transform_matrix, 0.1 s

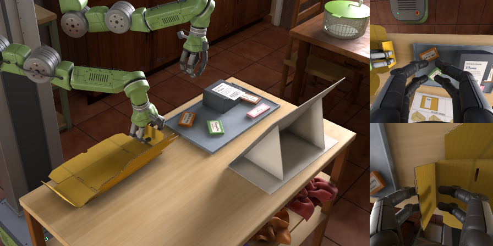R 505 183 44, 0 24 -97, 1 -97 -24, 25, tips 18 -21 131, 18 20 131, -18 20 131, -18 -22 130. L 484 423 206, -1 -14 -99, -1 99 -14, 12, tips 18 14 147, 18 -14 146, -18 -14 147, -18 14 147. Base. Camera 1498 -717 1068, -55 60 -59, 73 69 3
right matrix: 1.000 0.009 -0.004 0.505 0.010 -0.970 0.241 0.183 -0.002 -0.241 -0.970 0.044; gripper: 0.025; thumb: 0.018 -0.021 0.131; index: 0.018 0.020 0.131; middle: -0.018 0.020 0.131; ring: -0.018 -0.022 0.130
left matrix: -1.000 -0.008 -0.006 0.484 -0.007 0.990 -0.140 0.423 0.007 -0.140 -0.990 0.206; gripper: 0.012; thumb: 0.018 0.014 0.147; index: 0.018 -0.014 0.146; middle: -0.018 -0.014 0.147; ring: -0.018 0.014 0.147
base: 0.000 0.000 0.000

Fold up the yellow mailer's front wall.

right matrix: 1.000 0.009 -0.004 0.505 0.010 -0.970 0.242 0.182 -0.001 -0.242 -0.970 0.046; middle: -0.018 0.021 0.131; ring: -0.018 -0.020 0.131
left index: 0.018 -0.014 0.147; middle: -0.018 -0.015 0.147
